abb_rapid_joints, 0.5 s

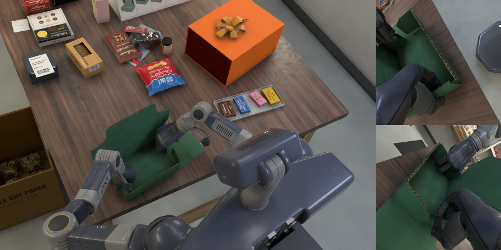R joints 43 39 -65 82 68 -69 -75, 514 -98 38, 28 6 -96, 2 100 7, 0, tips 18 36 106, 20 49 107, 7 45 62, -10 43 56, -22 41 51. L joints 37 73 -104 83 85 -59 -44, 464 122 18, 4 32 -95, -2 95 32, 5, tips 14 -35 123, 22 -54 123, 3 -55 123, -10 -43 56, -22 -41 51. Torso joints 690. Base. Camera -179 476 1496, 41 -41 -82, -60 -80 10
T_ROB_R: MoveAbsJ [43.2,38.6,-65.2,82.3,67.9,-69.3,-74.8], vmax, fine, tool0;
T_ROB_R: g_MoveTo 0.0;
T_ROB_R: Set_thumb [18.0,35.7,105.9];
T_ROB_R: Set_index [19.6,49.4,107.2];
T_ROB_R: Set_middle [6.5,45.1,62.3];
T_ROB_R: Set_ring [-10.2,43.3,55.7];
T_ROB_R: Set_little [-21.8,41.5,50.7];
T_ROB_L: MoveAbsJ [37.0,72.6,-104.1,83.0,84.9,-59.3,-43.9], vmax, fine, tool0;
T_ROB_L: g_MoveTo 4.7;
T_ROB_L: Set_thumb [14.1,-34.6,123.5];
T_ROB_L: Set_index [21.5,-53.6,122.7];
T_ROB_L: Set_middle [2.6,-55.0,122.6];
T_ROB_L: Set_ring [-10.1,-43.1,55.9];
T_ROB_L: Set_little [-21.7,-41.2,51.4];
Set_torso [689.9];
Set_base [0.0,0.0,0.0];

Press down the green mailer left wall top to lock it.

T_ROB_R: MoveAbsJ [43.0,38.4,-65.4,81.7,67.8,-69.5,-74.9], vmax, fine, tool0;
T_ROB_R: Set_thumb [17.8,33.7,105.8];
T_ROB_R: Set_index [19.2,50.5,107.8];
T_ROB_R: Set_middle [6.5,45.2,62.2];
T_ROB_R: Set_ring [-10.4,43.7,55.4];
T_ROB_R: Set_little [-21.1,40.6,51.3];
T_ROB_L: MoveAbsJ [36.8,72.5,-104.5,82.8,84.4,-59.3,-43.2], vmax, fine, tool0;
T_ROB_L: g_MoveTo 0.0;
T_ROB_L: Set_thumb [20.0,-70.0,105.7];
T_ROB_L: Set_index [19.7,-37.8,115.0];
T_ROB_L: Set_middle [5.1,-41.5,115.7];
T_ROB_L: Set_ring [-10.2,-43.3,55.4];
T_ROB_L: Set_little [-21.7,-42.2,50.4];
Set_torso [689.1];
